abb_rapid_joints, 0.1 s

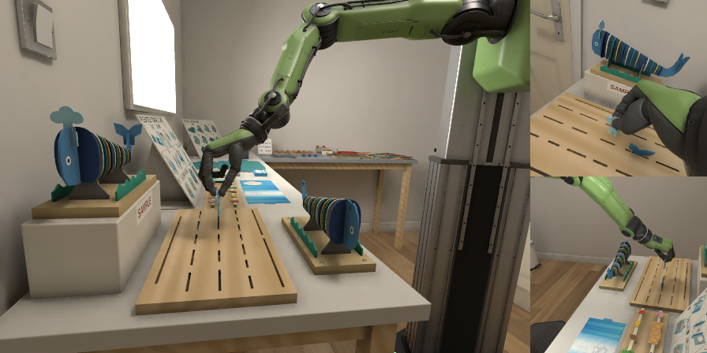R joints -54 92 80 -22 155, 381 -670 117, 35 4 -93, 38 -92 11, 0, tips 16 42 124, 21 57 126, 4 54 124, -10 40 66. Torso joints 778. Base. Camera 904 -457 250, -96 -22 -18, -23 97 3
MoveAbsJ [-54.3,92.1,80.0,-21.6,154.8], vmax, fine, tool0;
g_MoveTo 0.0;
Set_thumb [16.1,42.0,123.5];
Set_index [20.5,57.4,125.6];
Set_middle [4.4,53.5,124.3];
Set_ring [-9.8,40.3,66.2];
Set_torso [778.0];
Set_base [0.0,0.0,0.0];

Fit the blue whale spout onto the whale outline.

MoveAbsJ [-50.7,90.7,79.4,-15.3,146.6], vmax, fine, tool0;
Set_thumb [15.9,50.1,120.6];
Set_index [21.1,53.2,123.5];
Set_middle [4.0,49.7,121.8];
Set_ring [-9.8,40.3,66.3];
